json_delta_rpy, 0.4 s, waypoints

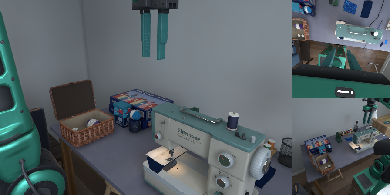R 616 -92 481, 0 0 -100, 0 -100 0, 48. Camera 175 -530 574, 65 68 -34, 73 -69 0

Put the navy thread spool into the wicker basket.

{"arm": {"position": {"x": 58.3, "y": -125.3, "z": -46.9}, "rotation": {"roll": -0.2, "pitch": -0.2, "yaw": 0.0}, "grip": 0.36}}
